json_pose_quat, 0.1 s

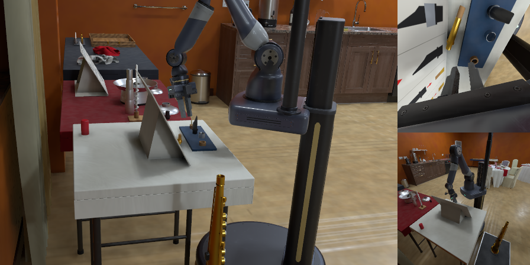R 336 140 125, -26 12 -96, -52 -85 3, 21. Base. Camera -177 1749 638, 26 -91 -33, -96 -29 5
{"arm": {"position": [0.336, 0.140, 0.125], "rotation": [0.024, -0.951, 0.272, 0.146], "gripper": 0.021}, "base": [0.000, 0.000, 0.000]}

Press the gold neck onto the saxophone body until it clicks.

{"arm": {"position": [0.352, 0.127, 0.111], "rotation": [0.038, -0.924, 0.345, 0.163]}}
